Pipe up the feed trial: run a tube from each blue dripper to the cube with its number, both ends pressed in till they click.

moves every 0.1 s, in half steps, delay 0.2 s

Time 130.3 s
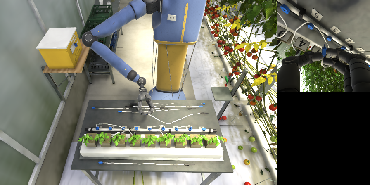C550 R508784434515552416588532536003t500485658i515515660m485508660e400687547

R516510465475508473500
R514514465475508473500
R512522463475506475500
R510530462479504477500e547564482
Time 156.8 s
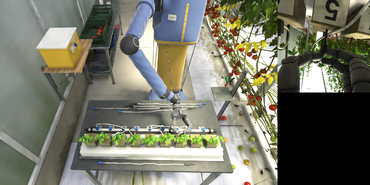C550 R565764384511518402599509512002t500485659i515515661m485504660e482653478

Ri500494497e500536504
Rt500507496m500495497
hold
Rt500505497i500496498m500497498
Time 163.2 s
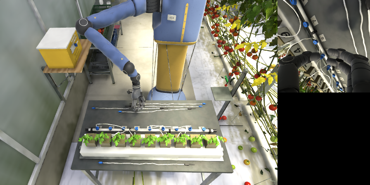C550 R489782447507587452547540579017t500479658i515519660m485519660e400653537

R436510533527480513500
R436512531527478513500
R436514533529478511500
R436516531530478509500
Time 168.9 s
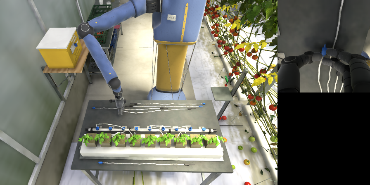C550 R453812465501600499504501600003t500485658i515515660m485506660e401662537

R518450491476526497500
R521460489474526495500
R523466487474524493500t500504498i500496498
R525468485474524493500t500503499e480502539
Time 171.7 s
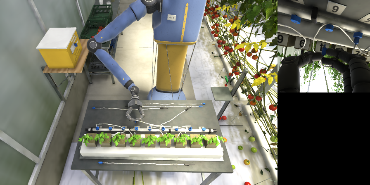C550 R486788421504522403599511506003t500485658i515515660m485505660e404703552

R505526486496502498500t500505498i500494498m500496498
R504524496t500504498i500495498m500497498
R502512500t500503499i500496499m500498499
hold
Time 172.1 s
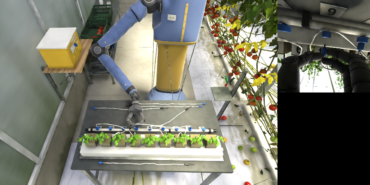C550 R486794416504516401600506505003t500485658i515515661m485505660e411712549

hold
hold
hold
hold
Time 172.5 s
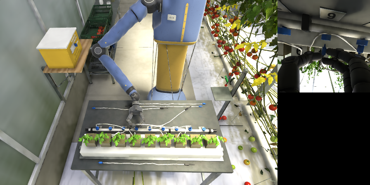C550 R487796416504516401600506505003t500484659i515515661m485506660e411713549

hold
hold
R504504504496498502500
R504510506492498504500
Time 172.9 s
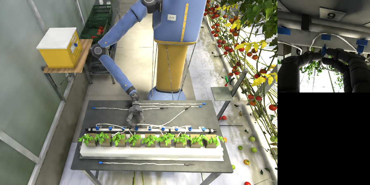C550 R487796416504516401600506505003t500484659i515515661m485506660e411713548

R504512506
R502510504
R502504504
R504502506
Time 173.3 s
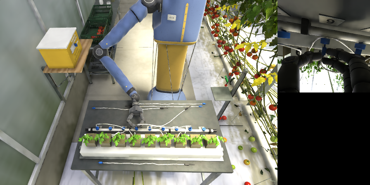C550 R487798416504512401600508505003t500484659i515515661m485506660e413716548

R504502506t500504498m500497498
Rt500505498i500495497m500496498
Ri500494497
Rt500506497m500495498
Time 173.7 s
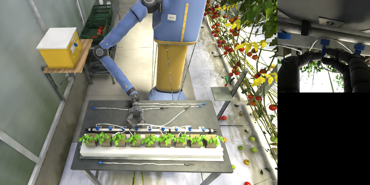C550 R487799417504512401600508505003t500484659i515515661m485506660e414717549

Ri500493496
Rt500509495i500492495m500494496
R502500502500502498500t500516490i500486492m500488492
R502500502500502494500t500524483i500479487m500481487e502500496
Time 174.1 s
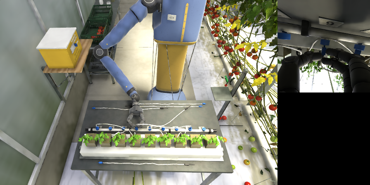C550 R487799417504512401600508505003t500484659i515514661m485505660e414717549

R502506502t500525482i500477486m500480486
R504516502m500481487
R504524502
R504530504
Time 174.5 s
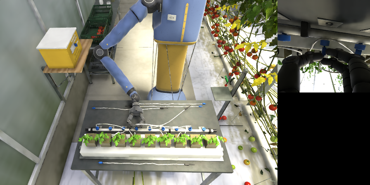C550 R487799417504512401600505504000t500487658i515514660m485502658e414717548

R504528504
R504528504
R504528504t500524483
hold
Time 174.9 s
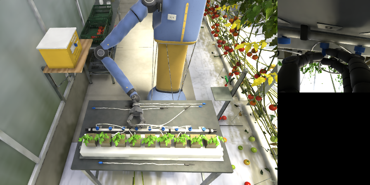C550 R487801417503511401600505504000t500486657i515514660m485502658e415719548

R504514504
R504500504
R504496504
hold
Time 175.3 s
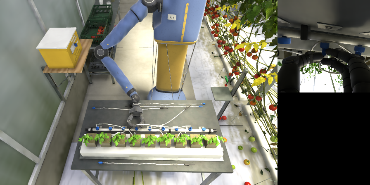C550 R487801417504513401600505504000t500487658i515514660m485502658e415718548

hold
hold
hold
hold
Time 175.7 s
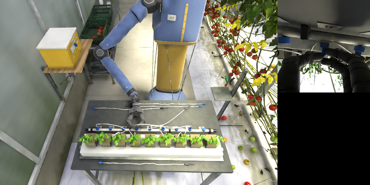C550 R487800417504512401600505504000t500487658i515514660m485502658e414718549

Rt500523483i500478487m500483488
Rt500514490i500487492m500493494
Rt500500498i500500497m500510499
Rt500491502i500508500m500519502
Rt500490502i500508500m500519502
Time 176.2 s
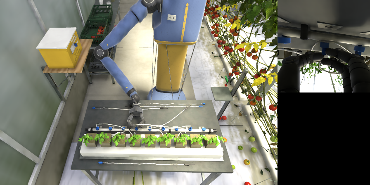C550 R487800417504512401600505504000t500486658i515514660m485502658e414718549

Rt500490502i500508501m500516502
Rt500495500i500503500m500506500
Rt500499499m500501500
Rt500502499m500498500
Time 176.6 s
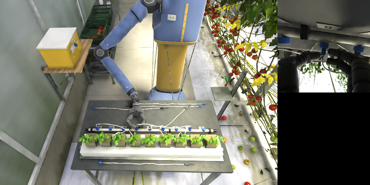C550 R487801417504512401600505504022t500477659i515521660m485522660e415718549

R502496502m500498500e500496494
R502492506t500501500
R501490514
R503488522
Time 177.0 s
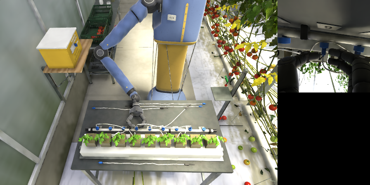C550 R487801417504512401600505504023t500477658i515522660m485522660e414718548

R507486528
R510482535500498498500
R518480545502496494500e481486519
R526478549507494488500e477478519
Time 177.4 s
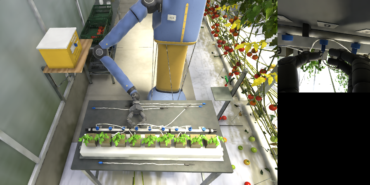C550 R487799421504512401600505504022t500477658i515522660m485522660e413717550

R534478546513490481500t500505498i500496498m500496498e469468522
R538482540517488475500t500499500i500499500m500499500e465460522
R538484534521488473500t500506497i500495498m500495498
R539486528523488473500t500499501i500500501m500500501
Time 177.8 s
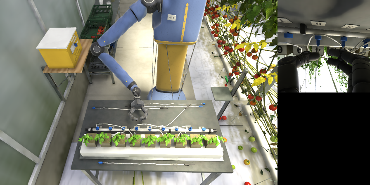C550 R492795431509518402600496509021t500478658i515522660m485521660e407712555

R539486526525490473500t500506498i500495498m500495498
R543486524527490475500t500498502i500501501m500501501
R547486524529492477500t500499501i500500501e480452499
R551486523529494477500e486456491
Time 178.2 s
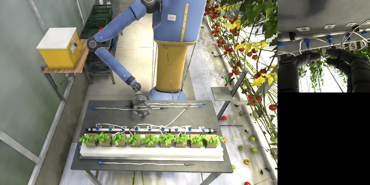C550 R501792438521531407596474513015t500481657i515519659m485518659e401703559

R555488521531498480500t500499501m500501501
R557490521535500482500
R561488521535502486500
R565490521535504488500e510468456
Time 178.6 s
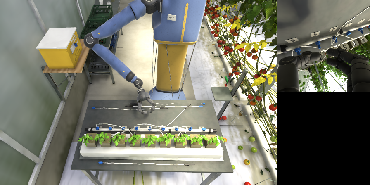C550 R512791443531545416589455508017t500480658i515519660m485519660e398695557

R569490521537506490500e519466441
R573490520538508492500
R575492520536512496500
R577490520536514500500
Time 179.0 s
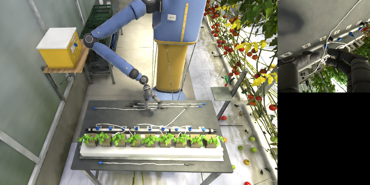C550 R526789449534562429584446493017t500479659i515519660m485519660e401690548

R577492522536516504500e574476387
R577492520534518506500e588476380
R579494520534518508500e606480379
R579494520534520508500e620480382
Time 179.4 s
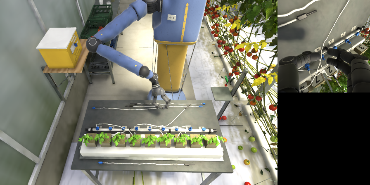C550 R542789454528578444581449470017t500479659i515519660m485519660e413687529

R581494520534522510500e630478384
R579496520531522512500
R579498522531522512500
R581500522531522512500e640464415
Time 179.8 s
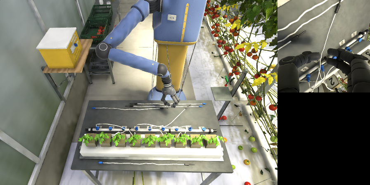C550 R558788459518590461577463448017t500479659i515519660m485519660e437683504

R581504522529522511500e644434417
R581508520530522509500e638430431
R579520522530520507500e623452450
R569530519526518505500e604488469
